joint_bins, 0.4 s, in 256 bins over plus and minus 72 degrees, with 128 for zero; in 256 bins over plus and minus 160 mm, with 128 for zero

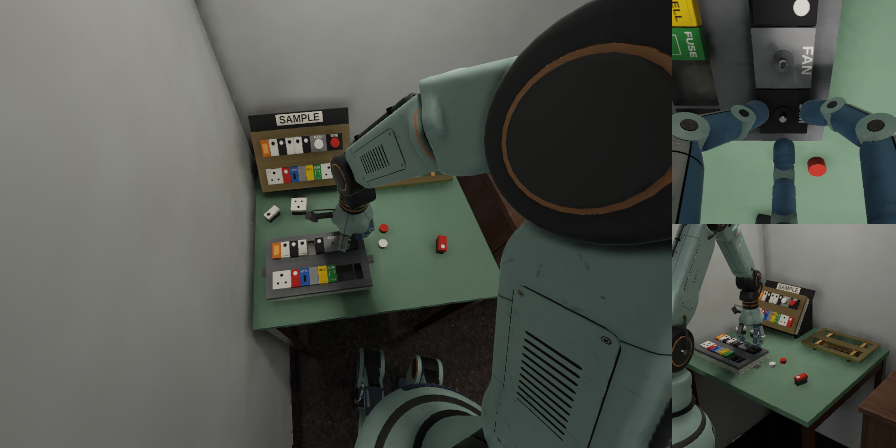R joints -31 21 115 -8 35 52, 349 226 69, -1 1 -100, 97 -25 -1, 29, tips 0 -22 146, 20 11 146, -19 11 146. Torso joints 215. Base. Camera 42 219 666, 49 7 -87, 13 -99 0

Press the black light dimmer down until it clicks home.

128 129 128 127 128 130 29 128 132 129 125 127 128 131 127 129 128 128 128 128
